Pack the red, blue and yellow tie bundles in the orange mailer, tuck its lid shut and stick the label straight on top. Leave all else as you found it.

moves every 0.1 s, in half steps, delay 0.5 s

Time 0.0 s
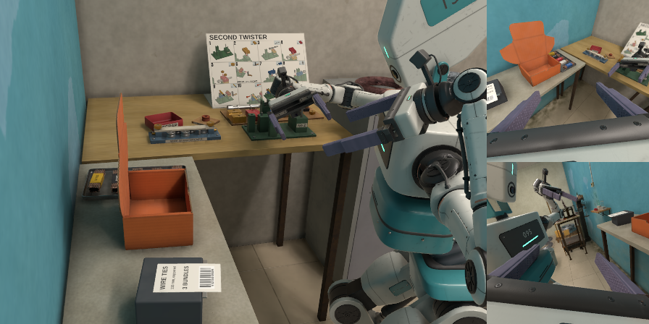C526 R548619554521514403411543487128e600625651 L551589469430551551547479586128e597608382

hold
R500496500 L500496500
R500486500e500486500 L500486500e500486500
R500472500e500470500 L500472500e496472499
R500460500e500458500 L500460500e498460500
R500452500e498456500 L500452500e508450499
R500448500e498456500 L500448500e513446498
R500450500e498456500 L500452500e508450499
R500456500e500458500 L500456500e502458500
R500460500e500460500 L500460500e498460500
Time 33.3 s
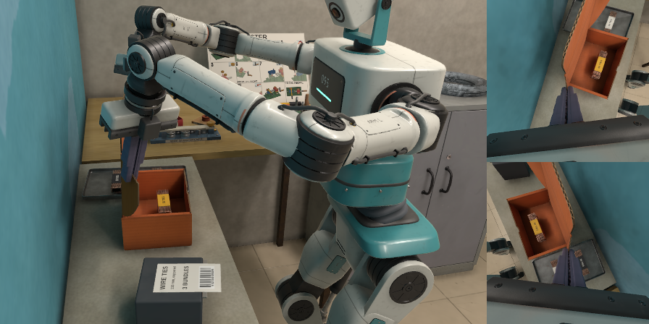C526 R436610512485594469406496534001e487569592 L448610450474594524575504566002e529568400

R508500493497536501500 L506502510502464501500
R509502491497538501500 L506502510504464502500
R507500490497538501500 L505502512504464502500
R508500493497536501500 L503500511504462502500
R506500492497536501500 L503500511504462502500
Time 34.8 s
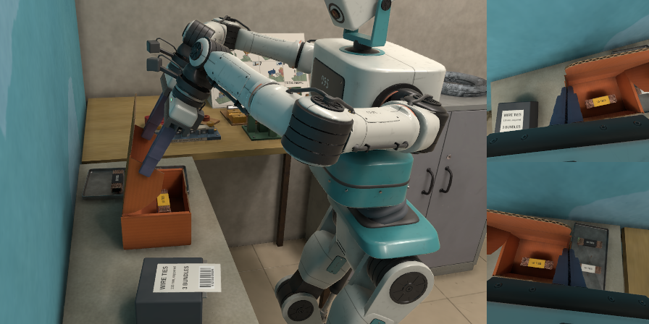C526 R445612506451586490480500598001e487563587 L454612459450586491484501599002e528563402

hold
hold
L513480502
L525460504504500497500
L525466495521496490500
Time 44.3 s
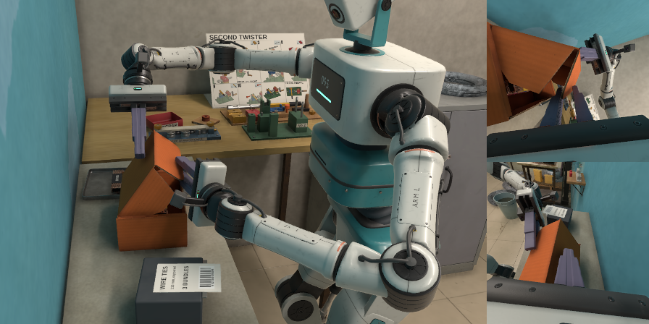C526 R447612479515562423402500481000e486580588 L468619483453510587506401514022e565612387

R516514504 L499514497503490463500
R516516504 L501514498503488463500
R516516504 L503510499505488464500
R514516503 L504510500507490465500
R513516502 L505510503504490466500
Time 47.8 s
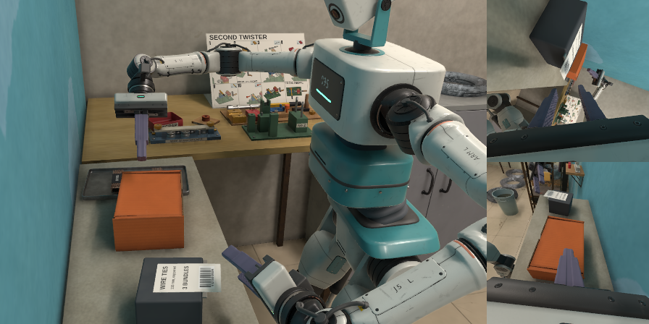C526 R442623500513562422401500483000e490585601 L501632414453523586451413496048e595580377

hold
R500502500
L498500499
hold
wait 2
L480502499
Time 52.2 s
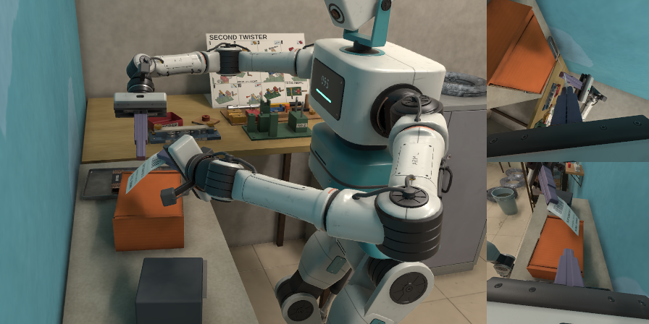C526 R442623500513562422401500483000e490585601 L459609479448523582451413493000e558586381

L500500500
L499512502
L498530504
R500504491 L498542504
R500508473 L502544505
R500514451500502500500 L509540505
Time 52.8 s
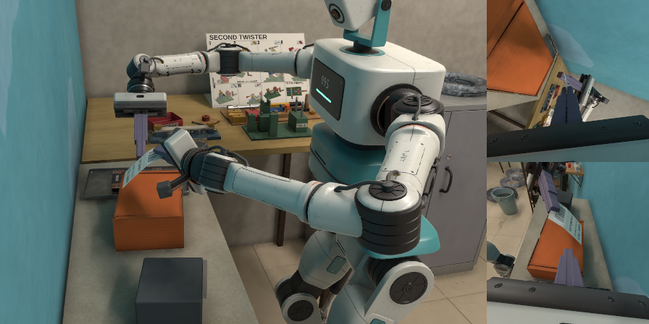C526 R443623500513562422401500483000e490585601 L457610484447523582451413492000e552586384

R499520432 L514536503
R497522427500502500500 L517534502
R497522431 L515534501
R499522450500502500500 L514532503
R499522470 L511528501
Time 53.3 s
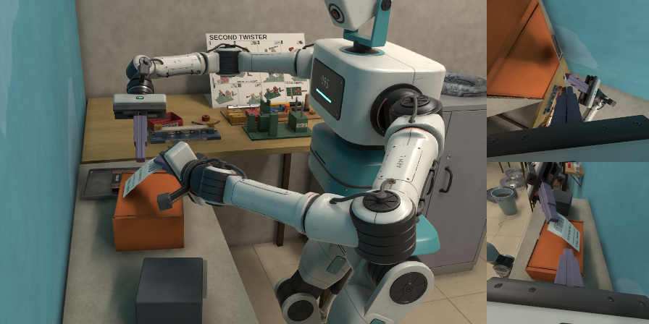C526 R442624497513562422401500483000e490586600 L457617485447523582451413492000e552591385

R498522486 L506520501498500499513
R498522495 L504510502
R501518498 L502502501
hold
hold
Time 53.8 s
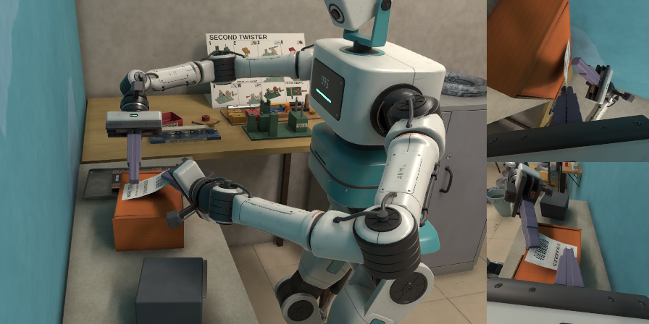C526 R442630480512562422401500485000e486588586 L461627486447523582451413492000e555597385

hold
hold
hold
hold
hold
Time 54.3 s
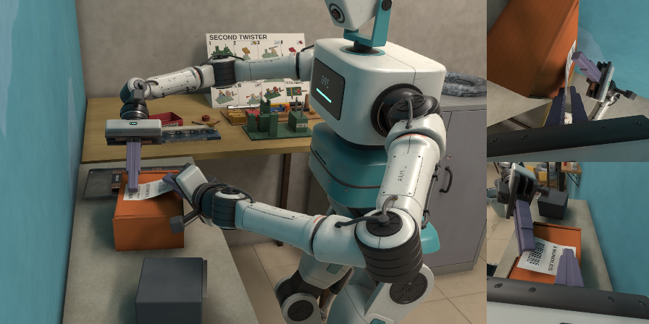C526 R442633478512561422401500485000e486590585 L462630486447523581451413493013e555598385

L496502498
hold
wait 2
R503500504 L511494483
R512488504 L523484460500502500500
R536486505 L526474437500504500500
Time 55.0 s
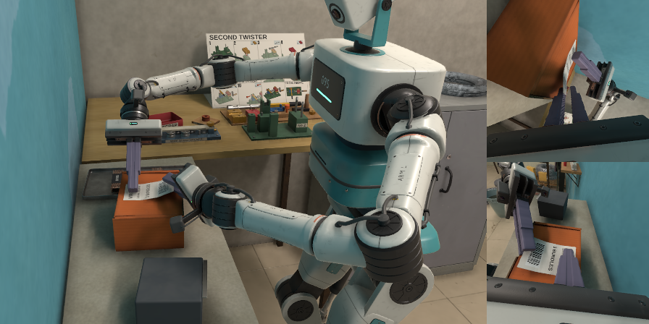C526 R442633478512561421401500485000e486590585 L462630486447523581451413493013e555598385

R554496509 L521466423500508500540
R543514508 L511464416502510501540
R521526504 L500468412503512499540
R507520499 L489472411501512498540
R502512501 L481472418500512500500
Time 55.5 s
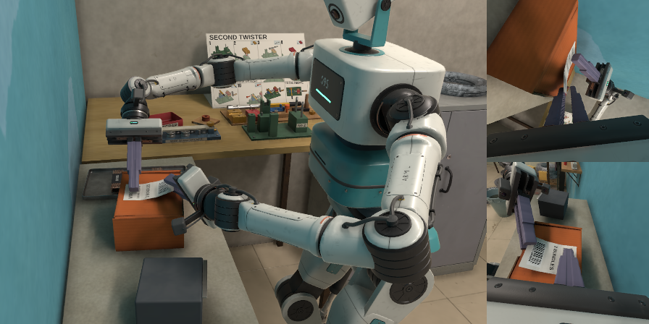C526 R443632478512561422401500485000e486590586 L464628481447523582451413493013e559597383

R503500504 L483482437500510500500
R509488505e500482509 L486488457500506500500
R533486506 L493494478
R554494508
R544514507
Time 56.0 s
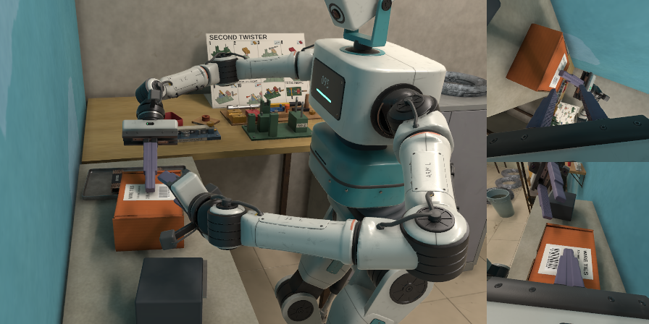C526 R452633479511561422401500485000e488591593 L466619458455523586450413497053e568593379

R519526503500500500500
R504520500 L498502499
hold
hold
hold
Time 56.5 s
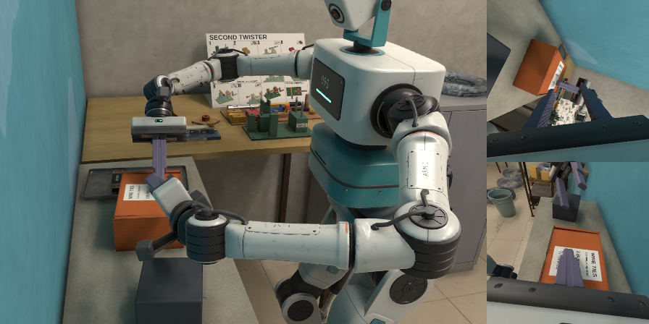C526 R460632481512562422401500485000e490588598 L463616448459523588450413500060e565592380

R501492503
R501470507503500499540
R494450529500500500540
R491446556500500500540
R487454574500500500540
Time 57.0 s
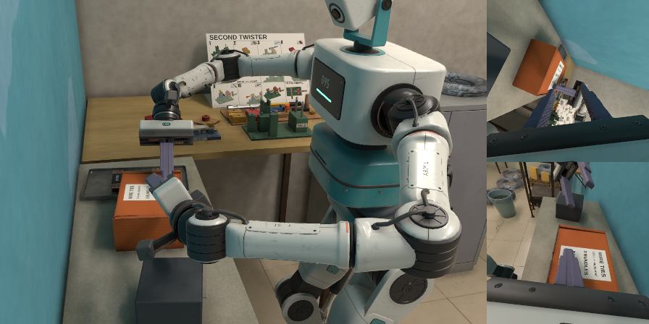C526 R461633480511561421401499486000e490589599 L463616448459523588450413499060e565592380

R486462580500500500540
R485468582501500498540
R485470578500498500534
R489476562500498500500e521486533
R493484541
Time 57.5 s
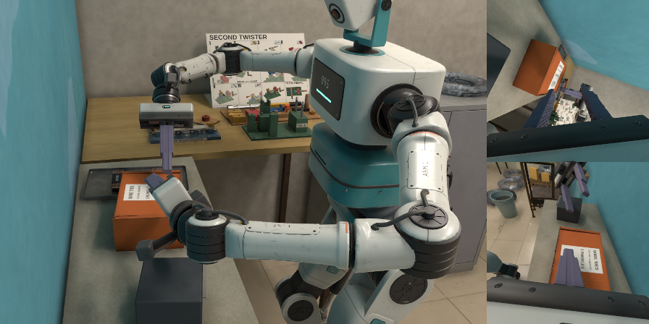C526 R459622491511561422401500486004e493584607 L463616448459523588450413499060e565592380

R496492521
hold
hold
hold
hold
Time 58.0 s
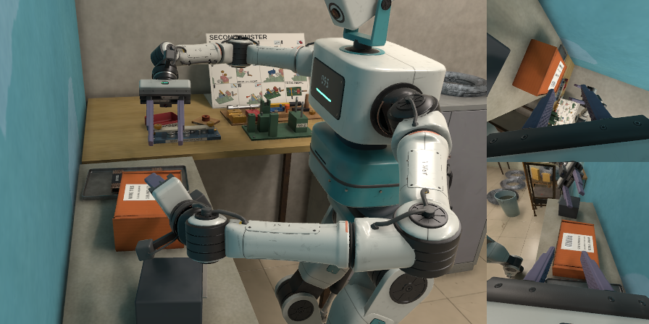C526 R456615509511561422401500486059e498582617 L463616448459523588450413499060e565592380

hold
hold
hold
hold
hold
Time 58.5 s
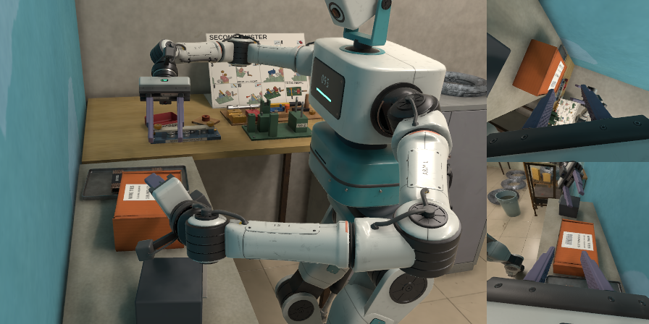C526 R456615510512562422401500485059e499581618 L463616448459523588450413499060e565592380

hold
hold
hold
hold
hold
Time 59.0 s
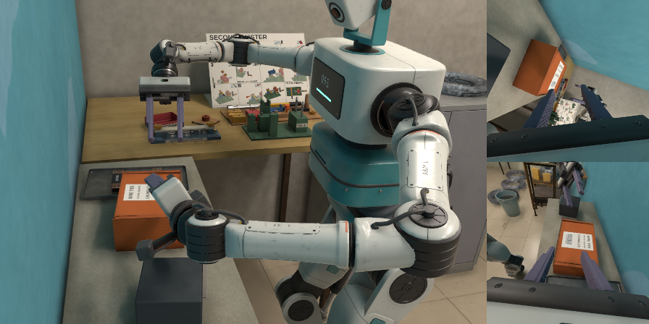C526 R456615510512562422401500485059e499581618 L463616448459523588450413499060e565592380

done
